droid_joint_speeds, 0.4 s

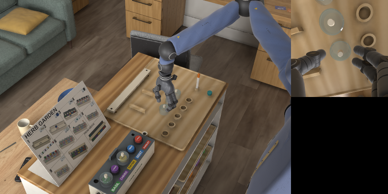R joints 111 43 -126 106 -66 8 -11, 742 -307 72, -1 0 -100, -95 33 0, 61, tips 0 -42 177, 15 41 178, -15 41 178. Torso joints 667. Base. Camera 131 930 1407, 37 -63 -68, -86 -51 0

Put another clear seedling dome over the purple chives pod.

[-0.10, 0.00, 0.02, -0.03, 0.03, -0.07, -0.02, 0.70, 0.000, 0.020, 0.000, 0.000, -0.024, 0.000, 0.000, -0.020, 0.000, -0.003, 0.000, 0.000, 0.000]
